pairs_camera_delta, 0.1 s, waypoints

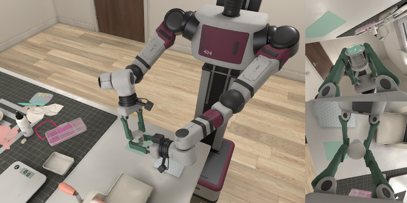R -64 114 873, 17 91 38, -67 39 -63, 47. L -59 152 889, -81 -10 57, -56 40 -72, 39. Camera 1563, 0 -74 -67

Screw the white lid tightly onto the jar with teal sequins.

R: position x=+0 y=-1 z=+0 rotation rx=+1.7 ry=+9.9 rz=+4.5 grip=-11 | L: position x=+0 y=+0 z=-1 rotation rx=-0.8 ry=-0.6 rz=-0.1 grip=-13
